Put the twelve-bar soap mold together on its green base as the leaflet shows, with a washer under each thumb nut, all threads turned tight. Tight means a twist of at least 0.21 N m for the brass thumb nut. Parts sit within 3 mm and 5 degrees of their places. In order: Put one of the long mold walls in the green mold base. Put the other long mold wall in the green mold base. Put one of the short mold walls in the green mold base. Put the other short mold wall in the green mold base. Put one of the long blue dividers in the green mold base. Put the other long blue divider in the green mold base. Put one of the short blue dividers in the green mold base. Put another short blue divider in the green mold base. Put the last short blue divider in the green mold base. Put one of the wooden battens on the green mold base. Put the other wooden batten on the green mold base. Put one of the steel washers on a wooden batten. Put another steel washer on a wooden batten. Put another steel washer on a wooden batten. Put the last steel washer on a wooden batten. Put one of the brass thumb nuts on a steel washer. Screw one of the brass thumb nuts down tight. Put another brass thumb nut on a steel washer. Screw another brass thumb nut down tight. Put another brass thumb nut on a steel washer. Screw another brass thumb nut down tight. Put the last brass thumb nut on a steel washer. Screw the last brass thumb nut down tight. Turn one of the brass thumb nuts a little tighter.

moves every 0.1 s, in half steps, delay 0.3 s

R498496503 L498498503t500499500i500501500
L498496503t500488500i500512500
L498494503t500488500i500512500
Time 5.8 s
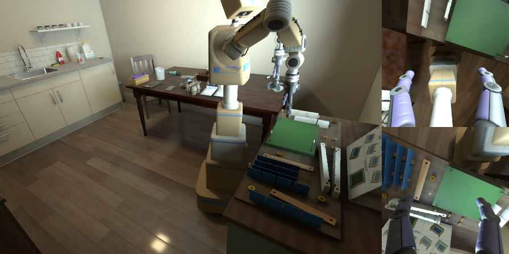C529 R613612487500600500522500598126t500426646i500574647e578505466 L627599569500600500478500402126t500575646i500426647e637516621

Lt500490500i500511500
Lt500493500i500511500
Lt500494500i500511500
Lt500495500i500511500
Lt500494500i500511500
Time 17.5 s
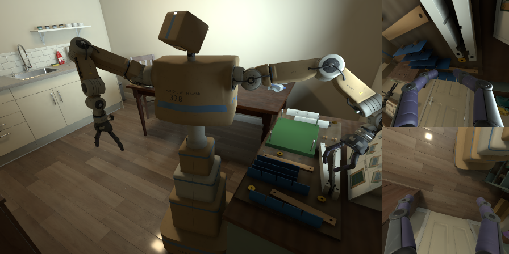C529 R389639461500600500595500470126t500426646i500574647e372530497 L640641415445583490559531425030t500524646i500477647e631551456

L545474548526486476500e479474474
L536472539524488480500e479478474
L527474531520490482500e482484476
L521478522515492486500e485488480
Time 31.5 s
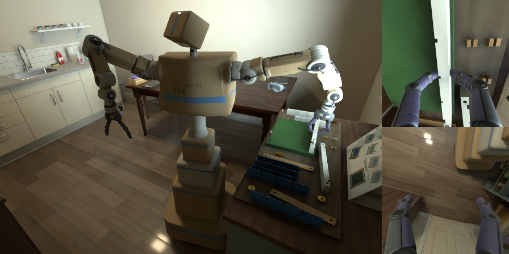C529 R392639488500600500595500470126t500426646i500574647e375530524 L667658499488599508583515446017t500517646i500483646e634551481

Lt500506500i500494501
hold
hold
hold
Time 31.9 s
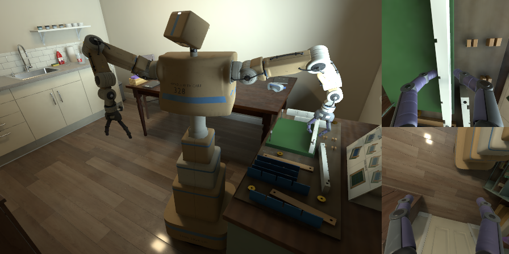C529 R392639488500600500595500470126t500426646i500574647e375530524 L667658499488599508583515446035t500526646i500474646e634551481

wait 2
L499486502
L499468502
L499454502
L499452502
L493454488498498499500
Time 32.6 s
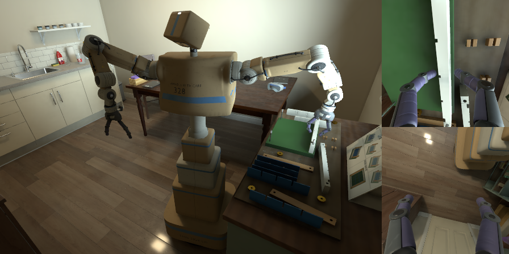C529 R392639488500600500595500470126t500426646i500574647e375530524 L667655499488599508583515446036t500527646i500474647e633549481

L485452461497498498500
L477458434498496496500
L471474418498496496500
L470486412496494495500
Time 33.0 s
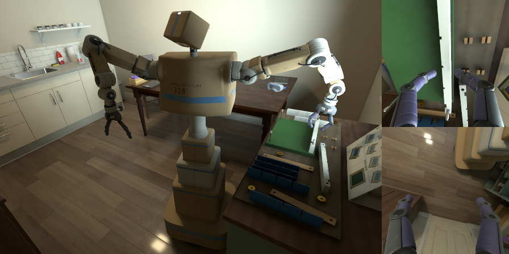C529 R392639488500600500595500470126t500426646i500574647e375530524 L666646495489599507584513447036t500527646i500474647e629541479

L470492412496494495500
L471494415496494495500e467484463
L470492412496496495500
L469498414496496495500
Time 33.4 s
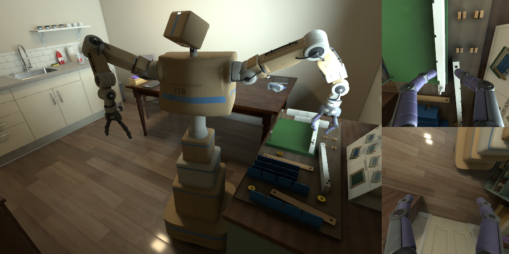C529 R392639488500600500595500470126t500426646i500574647e375530524 L660643477492600505586509450036t500527646i500474647e622534471

L471510415496494495500
L473524419496494495500
L475538423496496495500
L476542433496496495500e489530466
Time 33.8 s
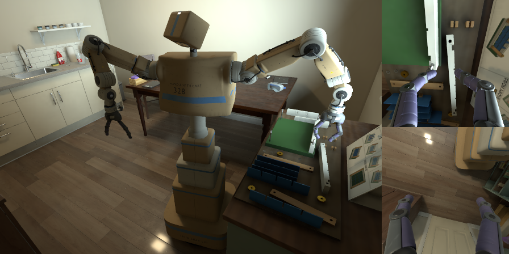C529 R392639488500600500595500470126t500426646i500574647e375530524 L654643458496600502588505453036t500527646i500474647e616532464

L481536443496496495500
L486520464
L493506486
L498498499498500499500
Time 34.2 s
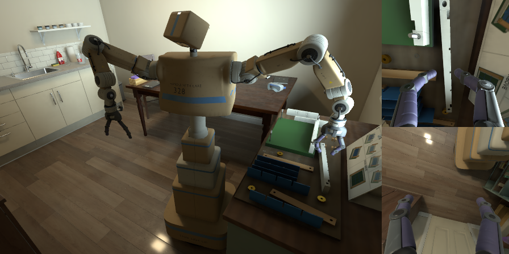C529 R392639488500600500595500470126t500426646i500574647e374530524 L649652443499600501590501456036t500527646i500474647e614538458

hold
hold
L501510503
L501524503
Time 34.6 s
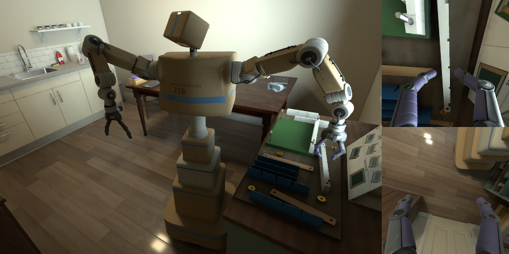C529 R392639488500600500595500470126t500426646i500574647e374530524 L649653441500600500590500456036t500527646i500474647e614539457

L501532503
L500534500
L499528502
L501518503
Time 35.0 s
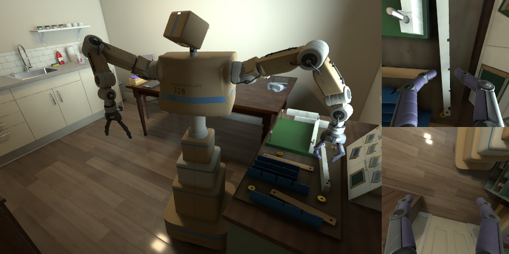C529 R392639488500600500595500470126t500426646i500574647e374530524 L649658440500600500590500456036t500527646i500474647e615543457

L498508503
hold
hold
hold
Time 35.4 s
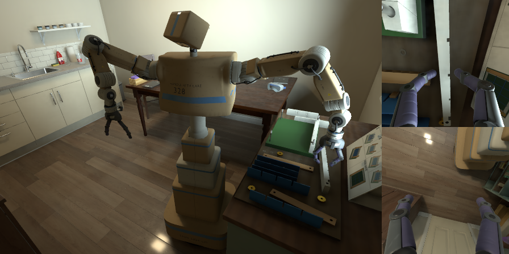C529 R392639488500600500595500470126t500426646i500574647e374530524 L649663440500600500590500456036t500527646i500474647e617547456

Lt500495500i500505500
hold
Lt500495500i500505500
Lt500495500i500505500
Lt500495500i500505500
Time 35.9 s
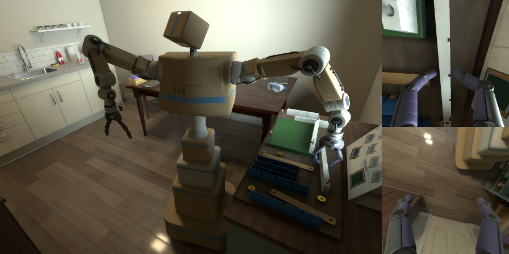C529 R392639488500600500595500470126t500426646i500574647e374530524 L649663440500600500590500456029t500523646i500477647e617547456

Lt500495500i500505500
Lt500495500i500505500
Lt500499500i500502500
Lt500490496i500517493
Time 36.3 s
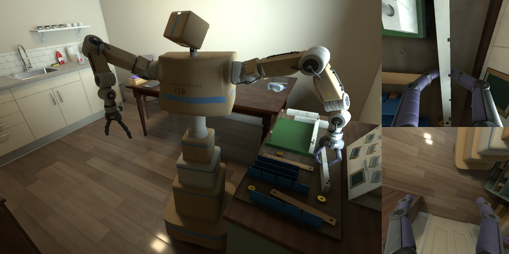C529 R392639488500600500595500470126t500426646i500574647e374530524 L649663440500600500590500456018t500517646i500482647e617547456

Lt500479489i500532482
Lt500472484i500540474
Li500539475
L501484503t500472485
L501466503t500473485i500539475
L498446503
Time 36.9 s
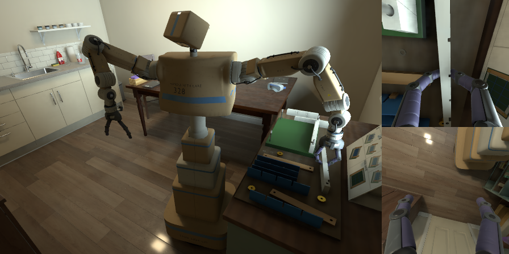C529 R392639488500600500595500470126t500426646i500574647e374530524 L649663440500600500590500456013t500514645i500485646e617547456

L498428503e474450502
L499418502
L499418502
L498420503
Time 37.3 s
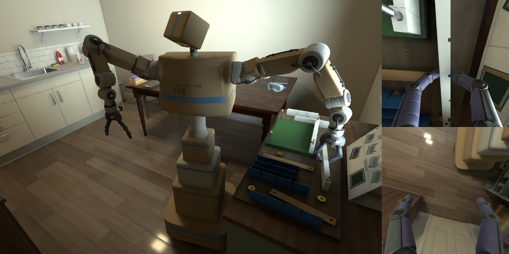C529 R392639488500600500595500470126t500426646i500574647e374530524 L649656440500600499590500456013t500514645i500485646e614539457

L498420503
L499436502
L499468502
hold
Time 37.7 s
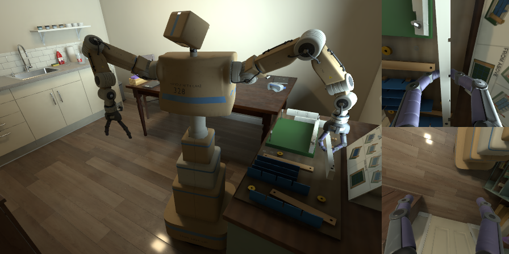C529 R392639488500600500595500470126t500426646i500574647e375530524 L649640441500600499590499456013t500514645i500485646e609528461

L501496503
hold
B497499500
B490498500
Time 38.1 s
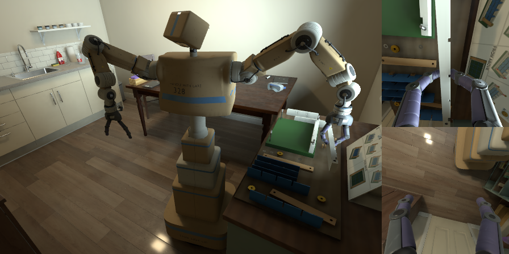C529 R392639488500600500595500470126t500426646i500574647e375530524 L649634440500600500590500456013t500514645i500485646e608526462

B479495500
B468492500
B457490499
B449488499
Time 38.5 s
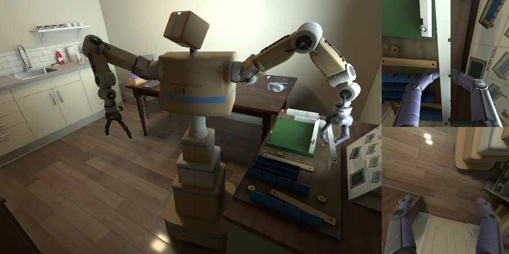C529 R392639490500600500595500470126t500426646i500574647e375530529 L649634443500600500590500456013t500514645i500485646e608526466

L498496503 B443487500
B437485500
B434485499
L499494504 B434485499
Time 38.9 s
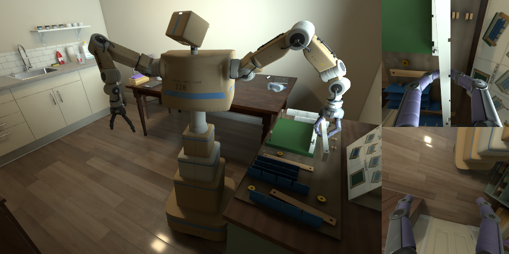C529 R393639511500600500595500470126t500426646i500574647e376530550 L650634462500600500590500456013t500514645i500485646e609526487

B435485500
B440485500
B444487499
B450488499
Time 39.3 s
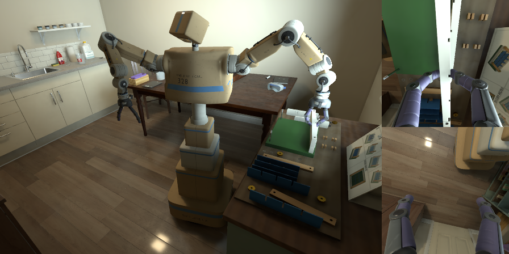C529 R395639539500600500595500470126t500426646i500574647e378530578 L652634491500600500590500456013t500514645i500485646e611526515

B461491500
B471493500
B482496500
hold
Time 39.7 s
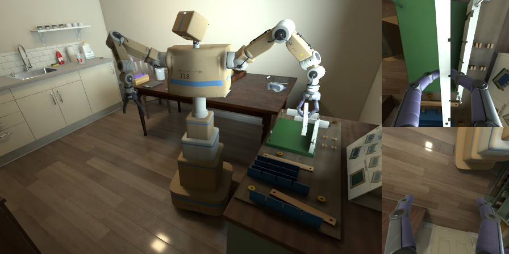C529 R397639563500600500595500470126t500426646i500574647e380530599 L654634514500600500590500456013t500514645i500485646e613526536

hold
L496496499 B500500500
L478490507500502500500
L457482517500504500500
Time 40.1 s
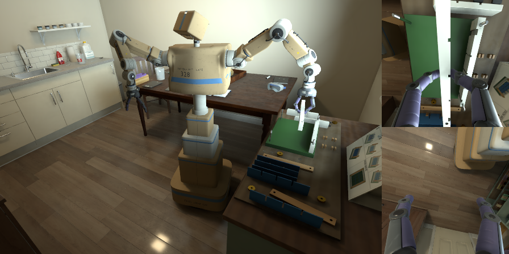C529 R397639569500600500595500470126t500426646i500574647e380530604 L654634520500600500590500456013t500514645i500485646e613526541

L433476520501506503500e468460515
L417476519501508503500e480452540
L413480518502508501500e498454559
L413490521503508502500e513466559
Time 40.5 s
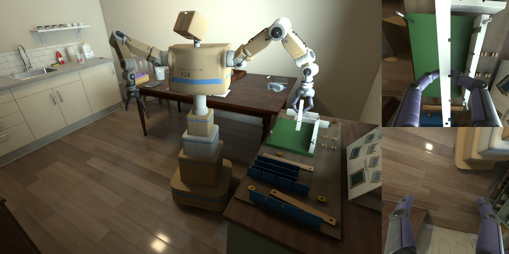C529 R397639569500600500595500470126t500426646i500574647e380530605 L648632521500600500589500454013t500514645i500485646e608521542

L419510520502508504500e523490540
L431530516501508503500e529512517
L459528511e525518505
L485514504e519514501
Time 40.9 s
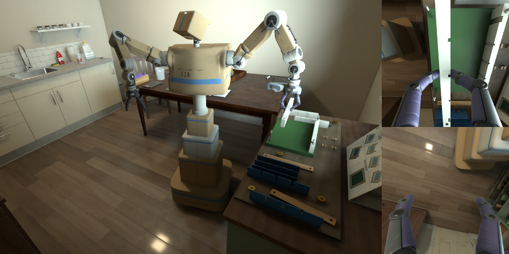C529 R397639569500600500595500470126t500426646i500574647e380530604 L630630525499600501586501449013t500514645i500485646e610514553

Le510508500
hold
hold
L501502503498498499500
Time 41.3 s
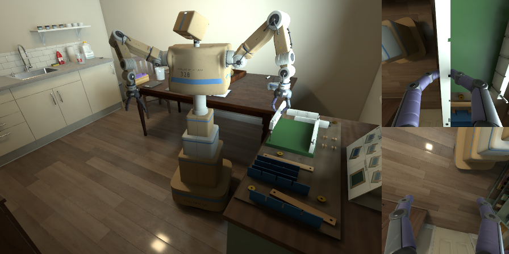C529 R397639568500600500595500470126t500426646i500574647e380530604 L623636527498600501585502447013t500514645i500485646e615516554

L501508503e515512503
L499506504498498499500
hold
hold
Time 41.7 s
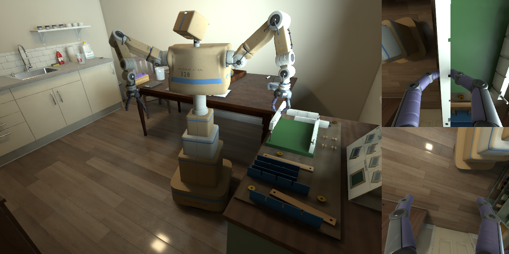C529 R397639569500600500595500470126t500426646i500574647e380530604 L623637527499600501585502447013t500514645i500485646e616517555

hold
L498496503503500499500
Le506506499
L501496503501498498500
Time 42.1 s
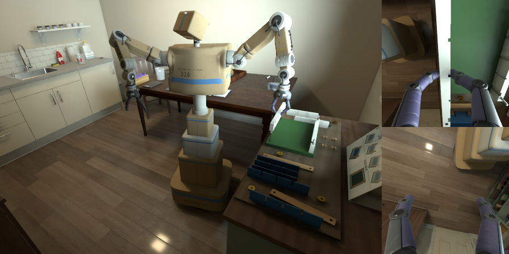C529 R397639569500600500595500470126t500426646i500574647e380530604 L623638527499600500585501448013t500514645i500485646e617518555

hold
L499496502500500500500
L499496502
hold
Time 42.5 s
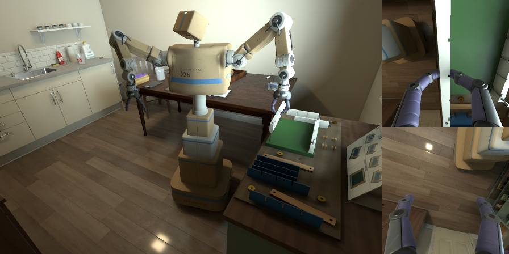C529 R397639569500600500595500470126t500426646i500574647e380530604 L623638527499600501586501449013t500514645i500485646e618518555

hold
hold
L498496503
L498500503e511508505
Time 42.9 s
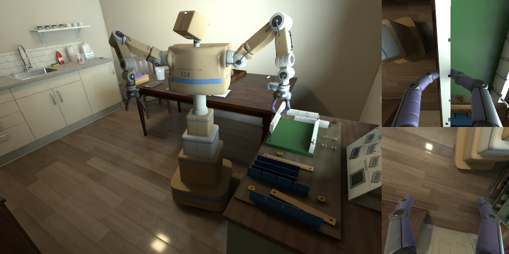C529 R397639569500600500595500470126t500426646i500574647e380530604 L623638527499600501586501448013t500514645i500485646e618518555

L499504502e517514507
L499506502e517514504
L501506503
L501506503
hold
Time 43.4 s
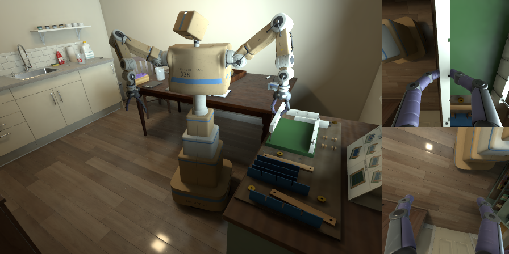C529 R397639569500600500595500470126t500426646i500574647e380530604 L623639527499600501586501448013t500514645i500485646e620521556

hold
hold
L499506502
L501518503
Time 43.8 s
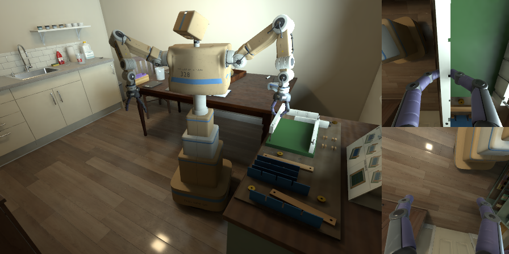C529 R397639569500600500595500470126t500426646i500574647e380530604 L623641527499600501586501448013t500514645i500485646e621522556

L501514503
hold
hold
L498494503
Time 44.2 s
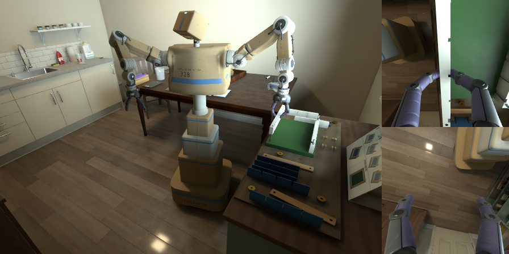C529 R397639569500600500595500470126t500426646i500574647e380530604 L623644527499600502586502448013t500514645i500485646e623524554

hold
L499490502
L501486503
L501488503
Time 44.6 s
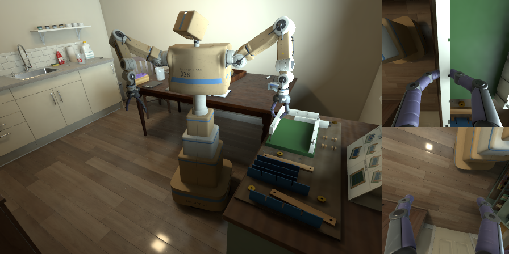C529 R397639569500600500595500470126t500426646i500574647e380530604 L623644527499600501586501448013t500514645i500485646e623524555

L502494501
L503498502
L501498506
L498496506
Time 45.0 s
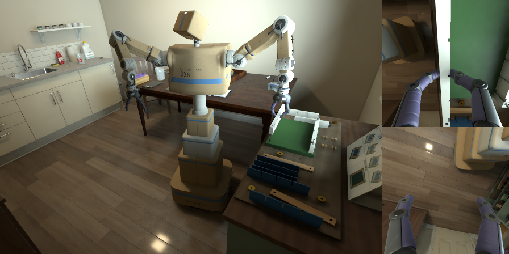C529 R397639569500600500595500470126t500426646i500574647e380530604 L623643527499600501586501448013t500514645i500485646e622523555

hold
L498496503
L496496502
L497496501
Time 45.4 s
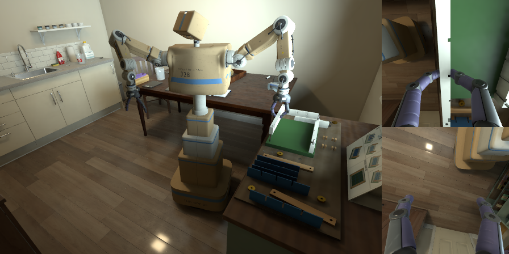C529 R397639569500600500595500470126t500426646i500574647e380530604 L623643527499600501586501448013t500514645i500485646e622523555

hold
L501496498
hold
L502494504
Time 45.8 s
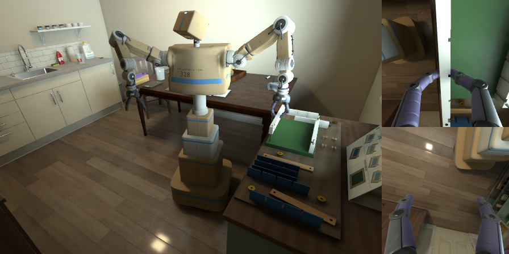C529 R397639569500600500595500470126t500426646i500574647e380530604 L623643527499600501586501448013t500514645i500485646e622523555

hold
hold
L499496504
L499500504
